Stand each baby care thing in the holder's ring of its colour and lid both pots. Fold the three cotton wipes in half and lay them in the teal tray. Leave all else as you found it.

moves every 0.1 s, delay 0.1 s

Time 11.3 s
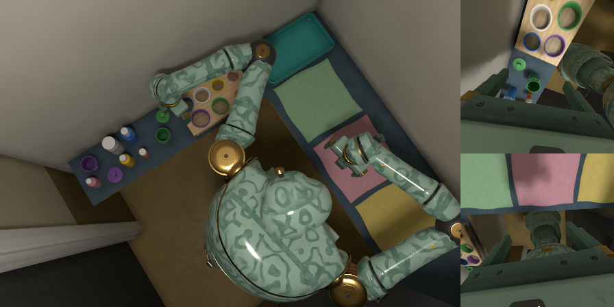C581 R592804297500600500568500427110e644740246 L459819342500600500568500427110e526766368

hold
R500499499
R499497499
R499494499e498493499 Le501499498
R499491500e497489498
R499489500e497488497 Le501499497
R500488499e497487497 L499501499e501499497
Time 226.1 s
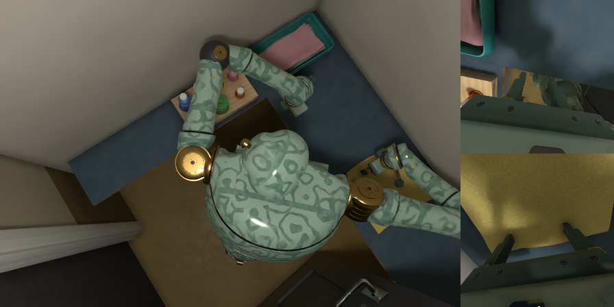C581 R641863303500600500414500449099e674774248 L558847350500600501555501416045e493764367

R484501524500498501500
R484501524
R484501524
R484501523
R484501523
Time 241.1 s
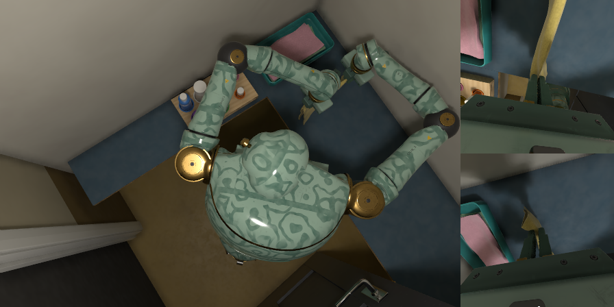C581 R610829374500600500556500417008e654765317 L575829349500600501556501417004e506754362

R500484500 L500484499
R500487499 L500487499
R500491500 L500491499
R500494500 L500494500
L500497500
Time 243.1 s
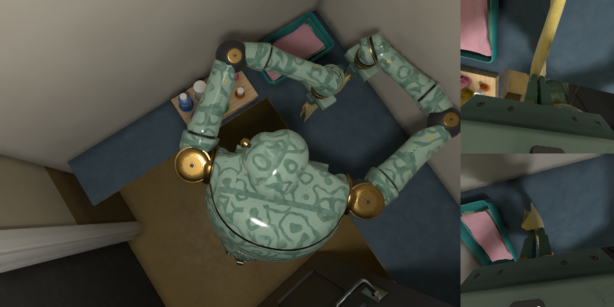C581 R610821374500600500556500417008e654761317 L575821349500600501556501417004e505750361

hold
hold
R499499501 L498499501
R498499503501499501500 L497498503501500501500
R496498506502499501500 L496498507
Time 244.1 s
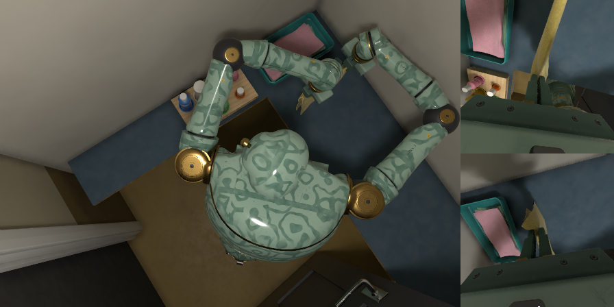C581 R606820383495600507556509418008e651762320 L570819358494600508555510417004e503748361

R486496526508500505500 L486496525507500505500
R484497527508501505500 L485497526508500505500
R484498527508501505500 L484498527508500505500
R485499528509500505500 L484499528508501506500
R485500528509500506500 L484499528509501506500
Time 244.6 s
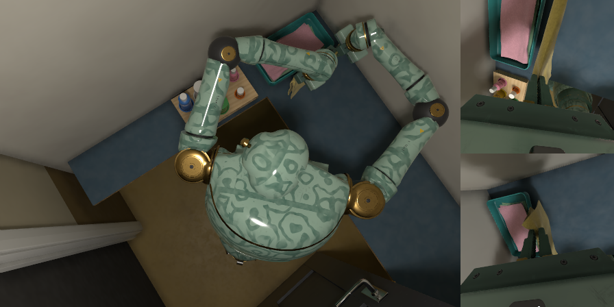C581 R597818397486597521554525420008e645766326 L562819373485597521553526419003e500746361

R485499527509500506500 L485499527509500505500
R485499526509500505500 L485499527508500505500
R485499527509501505500 L485499528508500506500
R485499527508501505500 L485499527508500506500
R485499527508500505500 L485499527509501505500
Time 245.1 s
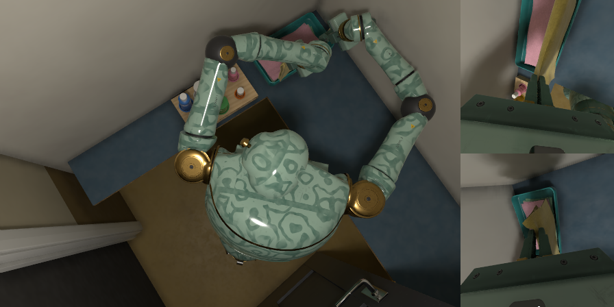C581 R589818412477591535550542424008e639771331 L554818388476591535550542424003e498746361

R485499527509500505500 L484499527509501505500
R485499527509500505500 L484499527508500505500
R485501527509501506500 L485501527508500505500
R485503526509501506500 L485503525508500505500
R485506524508500505500 L485506523508500505500
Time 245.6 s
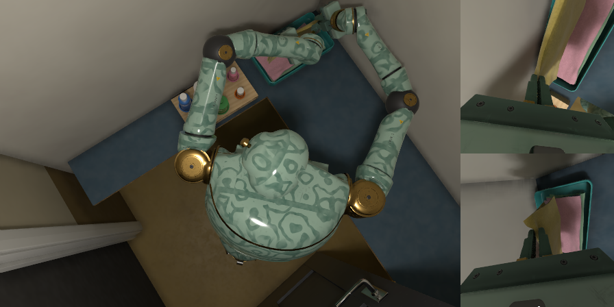C581 R581819427468582548544558431008e630777335 L546819403468582548544557431003e497748363

R486508521507500504500 L487508521508501505500
R488509519507500503500 L488509518506501504500
R490509515506500503500 L490508515505500503500
R492507512505501503500 L492507512504500502500
R494506509504501502500 L494506508504500502500
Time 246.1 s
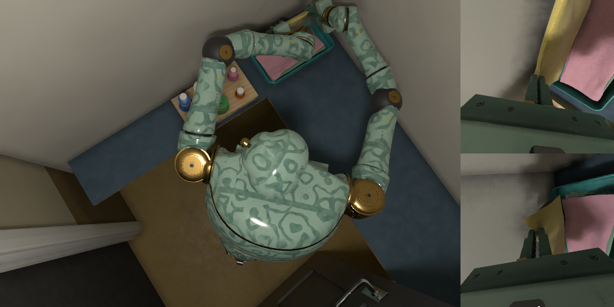C581 R575824436463574556540567438007e621783338 L540824413463574556540567437003e496753364

R496503506 L496503506503500502500
R497502503501500501500 L498501503
L499500501
R500500500 L499500500
hold
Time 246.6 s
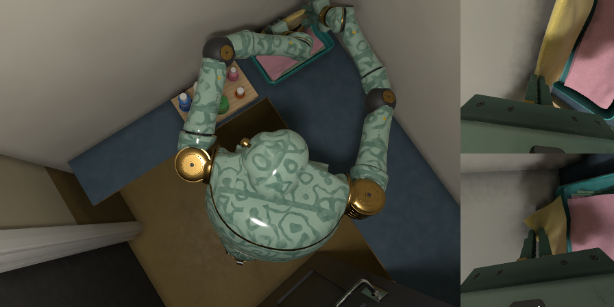C581 R574826439462572558539569439007e619785338 L538825415462572558539569439003e496754364

hold
hold
hold
L500499498
hold
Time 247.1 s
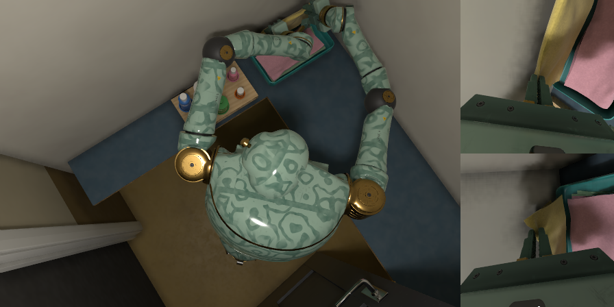C581 R574826439462572558539569439007e619785339 L538825415462572558539569439003e496754364

hold
hold
hold
hold
hold
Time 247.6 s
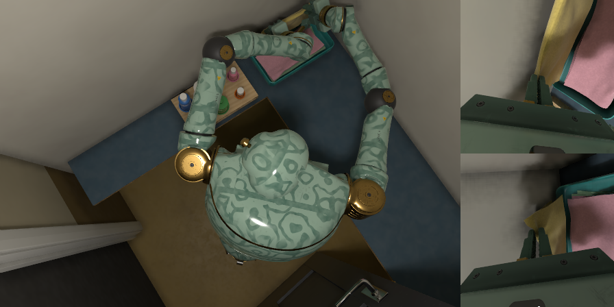C581 R574825439462572558539569439007e619785339 L538825415462572558539569439003e496754364

hold
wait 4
R500499499500500499500 L500500499
R501500498499500498500 L501501498499500499500
R502503497497500498500 L502504496497500498500
R503506496496500497500 L502506495496500497500
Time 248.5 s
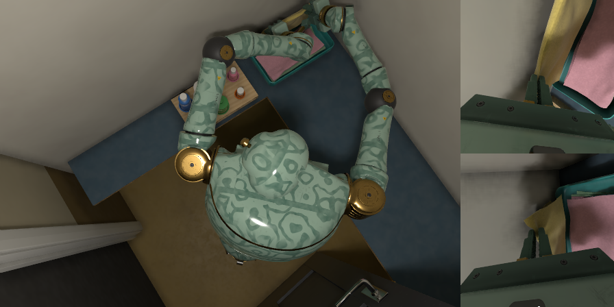C581 R574826438463573557540568438007e618784339 L539826414463573557540568438003e496755365

R503508496495500496500 L502508496496500497500
R503510495494500496500 L502511496495500496500
R503512494494500496500 L503512495495500496500
R504513493495500496500 L504513493495500497500
R505512491496500497500 L505512492496500497500
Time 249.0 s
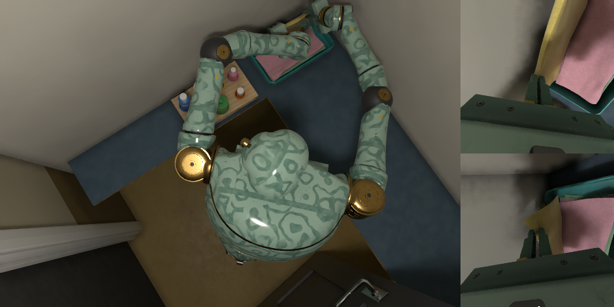C581 R576831436468581549544559432008e615783340 L540832412468580550544559432003e494758366

R506511490497500498500 L506511490496500497500
R506510490497500498500 L506511490496500498500
R506511490496500498500 L506511490497500498500
R506511490496500498500 L505510490497500498500
R506510490497500498500 L505511490496500498500
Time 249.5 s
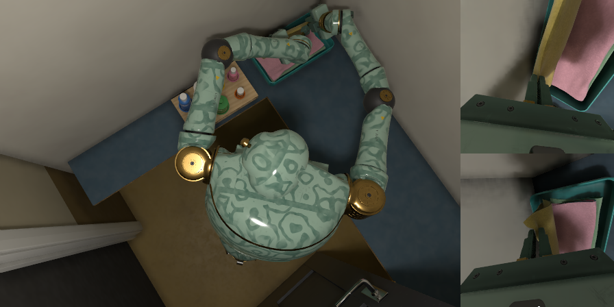C581 R579838431472585544546552428008e619785338 L544838407471585545546553429003e495762366

R506510490497500497500 L506511490496500497500
R506511490496500497500 L506510490497500497500
R506510490496500498500 L506510490497500498500
R506510489497500498500 L506511489496500498500
R507510489497500498500 L506510489496500497500
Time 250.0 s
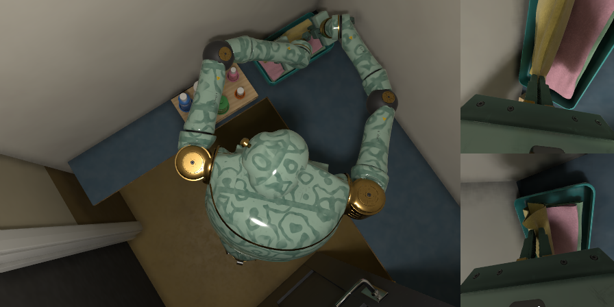C581 R582844426476589539548546425008e622786337 L547844402475589539548546426003e496765366

R507510489496500498500 L506510489496500497500
R506509489496500498500 L506510489496500498500
R506509490496500497500 L507510489496500498500
R507510489496500497500 L507509489496500497500
R507510489496500497500 L506510489496500497500
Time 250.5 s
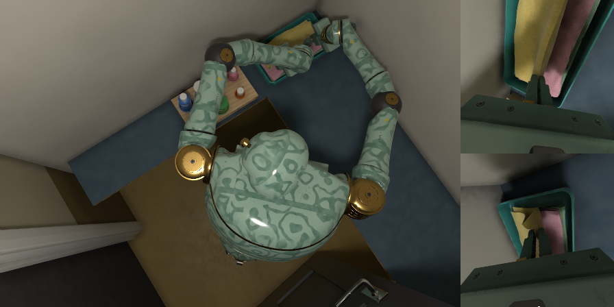C581 R586850420480592532550538423008e625787336 L551850396479592532550539423003e497769366

R506508490497500498500 L505509490497500498500
R505507491497500498500 L505507492497500498500
R505506493497500498500 L505506493497500498500
R503504495 L503505494
R502503496499500499500 L502503495499500499500
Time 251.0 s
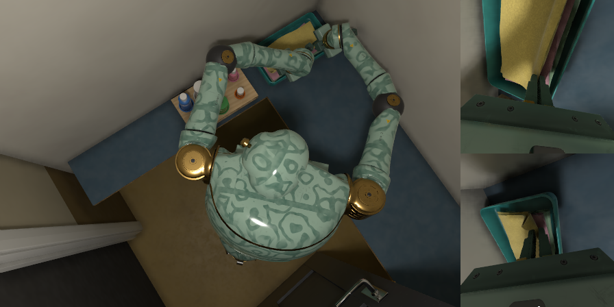C581 R589854416483595527552532420008e626788335 L553854392482595527551532421003e498772366

R502502497 L501501497499500499500
R501500498 L500500499
L500500499
hold
hold
R500499499501500501500 L500499499501500501500
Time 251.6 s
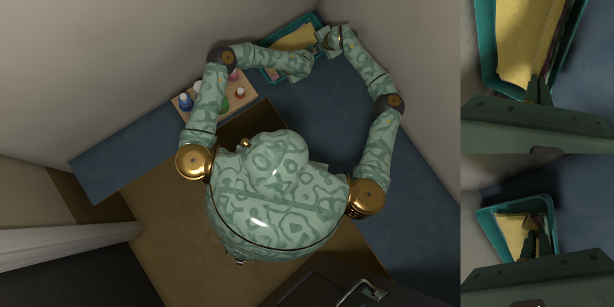C581 R590855415484595526552531420008e627788335 L554855391483595527552531420003e498773366

R500499499503500503500 L500498499503500502500
R500498499506500504500 L500497499506500504500
R500497498509500506500 L501497499508500506500
R500496498511500507500 L501496498510500507500
R501496498511500508500e522515482 L501496498512500507500
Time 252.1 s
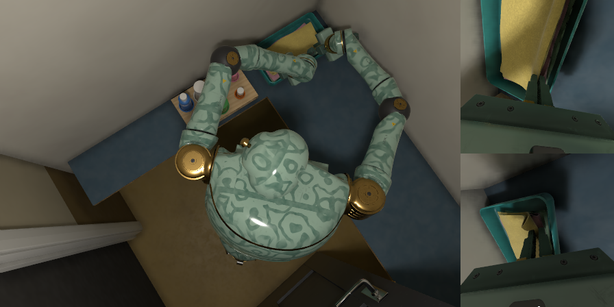C581 R590854414477590536549543424008e635791330 L554854391477590536549543424003e504771364

R500496498511500508500 L501496498511500507500
R500496498510500507500 L501496498510500506500
R500497498507500505500 L500496498507500505500
R500498499505500503500 L500498498504500504500e507503497
L500499499502500502500
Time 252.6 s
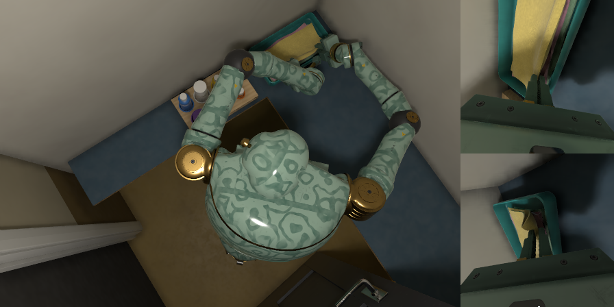C581 R590853413467580551543560433008e643797323 L555852390467580550543560433003e512770361

hold
R500499499 L500499500501500500500
hold
hold
R500499500500500500510 L499499499500500500514
